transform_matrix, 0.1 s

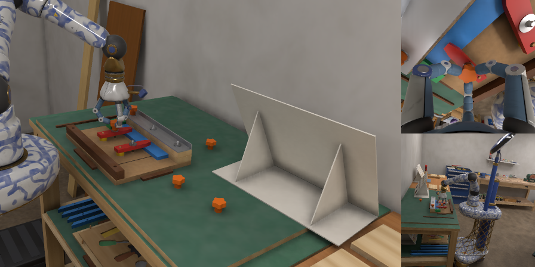R 436 68 76, 0 0 -100, -95 -31 0, 28, tips 0 -21 131, 20 10 132, -19 11 132. Base. Camera -132 -1052 593, 59 71 -39, 79 -61 8
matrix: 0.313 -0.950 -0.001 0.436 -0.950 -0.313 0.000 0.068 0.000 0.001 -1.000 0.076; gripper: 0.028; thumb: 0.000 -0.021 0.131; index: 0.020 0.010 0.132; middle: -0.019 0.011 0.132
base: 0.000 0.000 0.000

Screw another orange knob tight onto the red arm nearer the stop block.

matrix: 0.317 -0.948 -0.001 0.436 -0.948 -0.317 -0.003 0.068 0.002 0.002 -1.000 0.076; gripper: 0.013; thumb: 0.000 -0.017 0.129; index: 0.012 0.007 0.128; middle: -0.012 0.007 0.127
